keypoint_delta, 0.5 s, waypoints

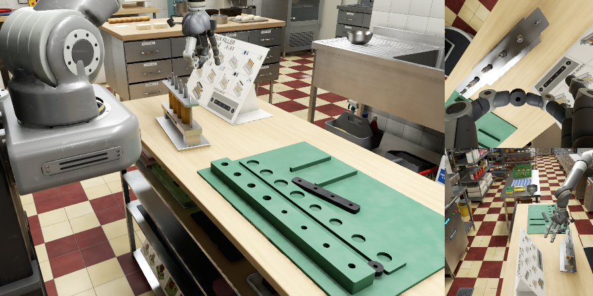R -78 307 1263, 1 100 2, 37 -2 93, 23, tips 0 -26 158, 30 94 177, 0 21 160, -30 94 176. Base. Camera 1375, 0 44 90, 100 0 0

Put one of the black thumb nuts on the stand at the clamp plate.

R400504573507500514492500489t500507497i500500500m500490495r500500500 B500500501
